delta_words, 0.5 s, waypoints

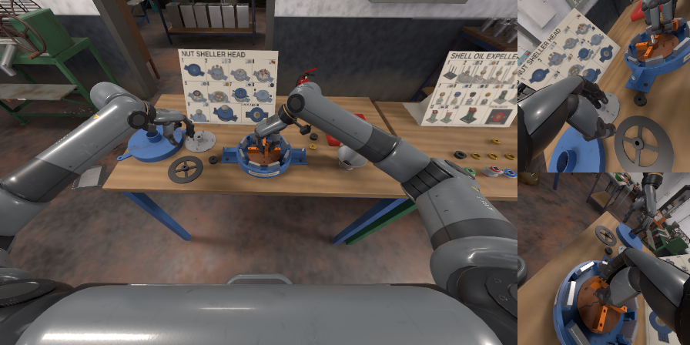R 27 460 436, 0 100 0, -100 0 4, 6, tips 17 34 123, 24 57 125, 6 57 124, -14 43 56. L -269 428 455, 1 100 1, -53 1 -85, 43, tips 17 -17 124, 26 -77 125, 6 -77 124, -13 -40 67. Base. Head 0 54. Camera 552, 0 81 58, 100 0 0

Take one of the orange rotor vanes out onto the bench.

R right 104 up 6 near 21 cw 7 close 6t503523491i499486494m500489494r500500500 L right 88 away 20 cw 18 open 6t500503500i500497500m500497500r500499499 B500500500 E500500
